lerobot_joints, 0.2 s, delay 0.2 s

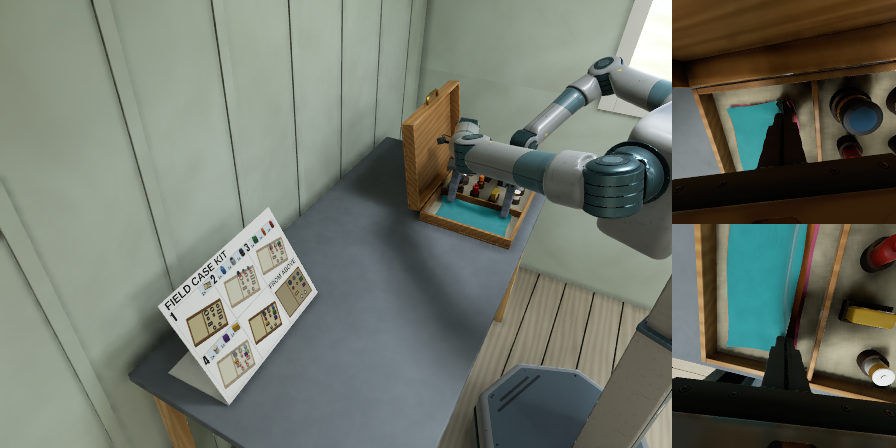R joints 87 33 -122 111 -99 51 -123, 497 -128 40, -7 16 -98, 38 -91 -18, 2. L joints 72 -7 -92 45 74 -87 77, 676 -54 41, -6 16 -98, 38 -91 -18, 2. Torso joints 795. Base. Camera -246 1178 1045, 63 -48 -61, -61 -80 0
{"right_j1.pos": 87.2, "right_j2.pos": 32.8, "right_j3.pos": -122.2, "right_j4.pos": 110.7, "right_j5.pos": -99.5, "right_j6.pos": 51.2, "right_j7.pos": -123.3, "right_grip.pos": 2, "left_j1.pos": 71.9, "left_j2.pos": -7.4, "left_j3.pos": -92.4, "left_j4.pos": 44.9, "left_j5.pos": 74.3, "left_j6.pos": -87.0, "left_j7.pos": 77.2, "left_grip.pos": 2, "t1.pos": 795.4, "forward.pos": 0.0, "left.pos": 0.0, "turn_left.pos": 0.0}

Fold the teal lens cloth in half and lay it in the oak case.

{"right_j1.pos": 87.2, "right_j2.pos": 32.7, "right_j3.pos": -122.3, "right_j4.pos": 110.9, "right_j5.pos": -100.1, "right_j6.pos": 51.3, "right_j7.pos": -122.6, "right_grip.pos": 9, "left_j1.pos": 71.9, "left_j2.pos": -7.4, "left_j3.pos": -92.4, "left_j4.pos": 44.9, "left_j5.pos": 74.3, "left_j6.pos": -87.1, "left_j7.pos": 77.2, "left_grip.pos": 9, "t1.pos": 795.4, "forward.pos": -0.1, "left.pos": 0.1, "turn_left.pos": 0.0}
